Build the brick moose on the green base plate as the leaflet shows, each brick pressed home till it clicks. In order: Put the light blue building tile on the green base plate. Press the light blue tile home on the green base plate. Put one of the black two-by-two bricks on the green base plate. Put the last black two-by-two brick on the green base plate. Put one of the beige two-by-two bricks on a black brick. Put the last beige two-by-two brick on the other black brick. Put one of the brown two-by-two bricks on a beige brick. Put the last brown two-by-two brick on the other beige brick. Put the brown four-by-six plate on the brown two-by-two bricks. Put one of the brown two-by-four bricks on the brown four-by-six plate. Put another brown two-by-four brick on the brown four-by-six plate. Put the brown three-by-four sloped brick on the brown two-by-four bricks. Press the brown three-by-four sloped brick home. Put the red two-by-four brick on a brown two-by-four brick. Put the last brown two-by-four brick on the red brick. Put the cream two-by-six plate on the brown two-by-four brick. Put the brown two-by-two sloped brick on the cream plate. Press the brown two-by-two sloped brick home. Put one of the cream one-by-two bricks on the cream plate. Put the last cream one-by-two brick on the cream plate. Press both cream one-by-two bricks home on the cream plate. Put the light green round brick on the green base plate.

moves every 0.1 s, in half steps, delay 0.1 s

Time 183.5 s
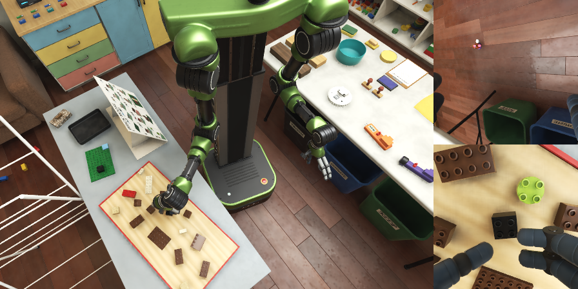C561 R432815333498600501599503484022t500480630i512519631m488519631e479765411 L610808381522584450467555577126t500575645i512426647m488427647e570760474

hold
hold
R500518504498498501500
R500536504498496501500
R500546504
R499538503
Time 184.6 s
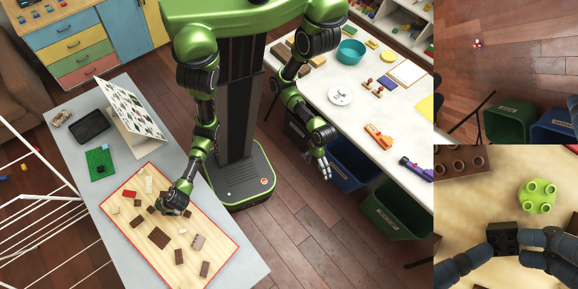C561 R432824334497600500599503486022t500480630i512519631m488519631e479765412 L610808381522584450467555577126t500575645i512426647m488427647e570760474

hold
Rt500505500i500495500m500495500
R498500501
Rt500505500i500495500m500495500
Rt500505500i500495500m500495500
Rt500504497i500497498m500497498
Rt500512492i500491495m500491495
Rt500519485i500485491m500486491
Rt500521484i500484490m500484490
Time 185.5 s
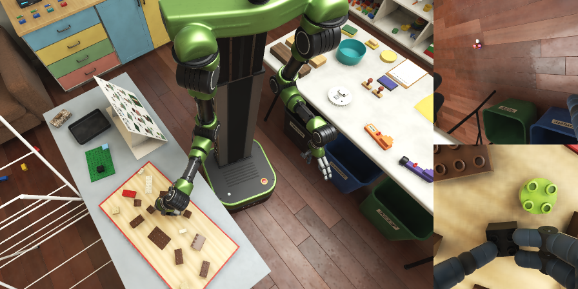C561 R432824334497600500599503486014t500484630i512515631m488515631e479765412 L610808381522584450467555577126t500575645i512426647m488427647e570760474

Ri500483490
Rm500483490
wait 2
R501488502
R496474505
R476458519500504500500
R449450536500508500500
R418452559500518500500
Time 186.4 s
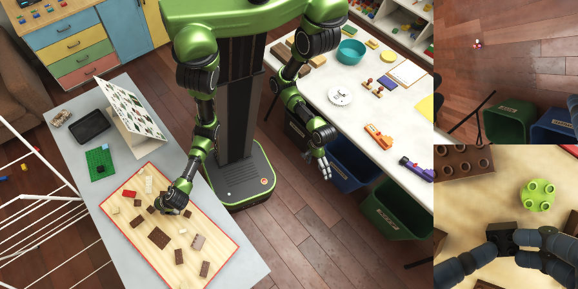C561 R431821334497600500599503485014t500484630i512515631m488515631e479765413 L610808381522584450467555577126t500575645i512426647m488427647e570760474

R394460574500526500500
R380470586500534500500
R373476590500536500500
R372482591503538501500
R370486592503540501500
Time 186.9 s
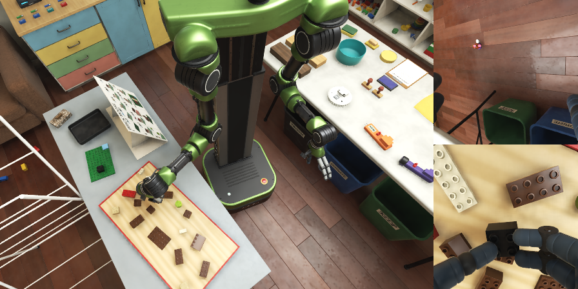C561 R412813347498600500595502470014t500484630i512515631m488515631e480765411 L610808381522584450467555577126t500575645i512426647m488427647e570760474

R372490591501540502500
R370492592501542502500
R372496591501542502500
R370498592501542502500
R372500591501542502500
